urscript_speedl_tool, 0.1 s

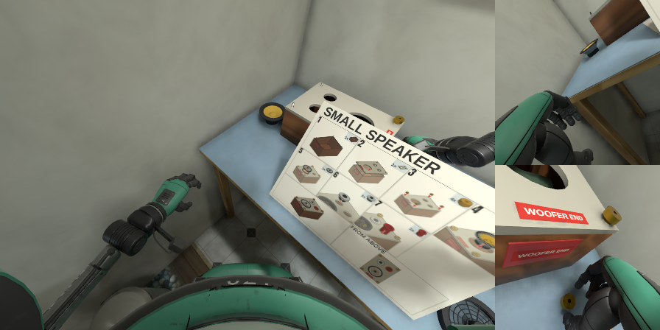R 482 493 341, 0 100 0, 12 0 99, 25, tips 14 19 124, 15 74 126, 6 44 74, -10 40 66, -21 39 59. L -176 534 247, 15 91 39, -35 41 -84, 46, tips 15 -17 124, 21 -77 125, 4 -77 125, -13 -77 121, -27 -79 109. Base. Head 0 50. Camera 528, -1 83 56, 100 1 0

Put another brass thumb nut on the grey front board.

speedl(in_tool([0.001, 0.004, 0.028, 0.00, 0.00, 0.00]), a=5) # right
rq_move(188) # right
set_thumb([0.000, 0.000, 0.000]) # right
set_index([0.000, 0.000, 0.000]) # right
set_middle([0.000, 0.000, 0.000]) # right
set_ring([0.000, 0.000, 0.000]) # right
set_little([0.000, 0.000, 0.000]) # right
speedl(in_tool([0.000, 0.000, 0.000, 0.00, 0.00, 0.00]), a=5) # left
rq_move(133) # left
set_thumb([0.000, 0.000, 0.000]) # left
set_index([0.000, 0.000, 0.000]) # left
set_middle([0.000, 0.000, 0.000]) # left
set_ring([0.000, 0.000, 0.000]) # left
set_little([0.000, 0.000, 0.000]) # left
set_base([0.000, 0.000, 0.00])
set_head([0.00, 0.00])
